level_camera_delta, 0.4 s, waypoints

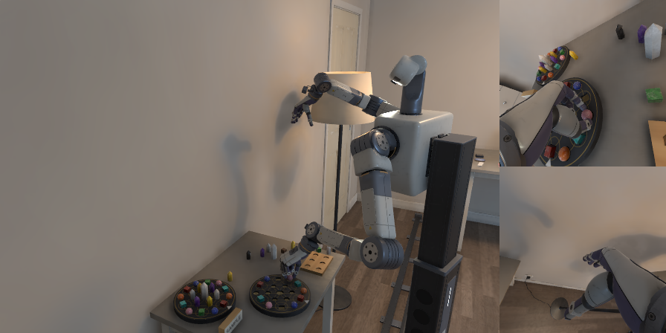R 251 314 1724, 0 100 0, -66 0 75, 96, tips 15 -12 123, 21 106 124, 4 106 125, -13 107 122, -28 104 102. L 144 847 1230, 0 100 0, 100 0 1, 9, tips 15 -30 124, 15 -63 126, 6 -44 67, -10 -42 59, -21 -41 54. Camera 886, -1 30 95, 100 2 0

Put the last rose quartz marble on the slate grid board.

R500500500 L499504501500500500491t500498500i500502499m500500504r500501503l500501502
